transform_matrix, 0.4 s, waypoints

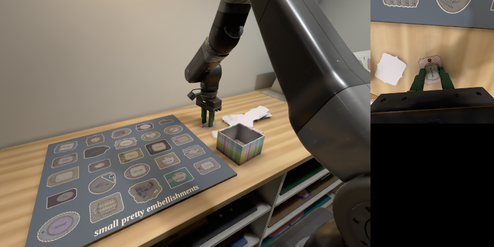R 653 -146 13, 0 0 -100, 99 14 0, 33. Base. Camera 84 273 403, 77 -41 -49, -48 -88 -1
matrix: -0.140 0.990 -0.002 0.653 0.990 0.140 0.001 -0.146 0.002 -0.002 -1.000 0.013; gripper: 0.033
base: 0.000 0.000 0.000

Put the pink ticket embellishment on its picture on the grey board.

matrix: -0.132 0.991 0.003 0.653 0.991 0.132 -0.004 -0.146 -0.004 0.003 -1.000 0.033; gripper: 0.030
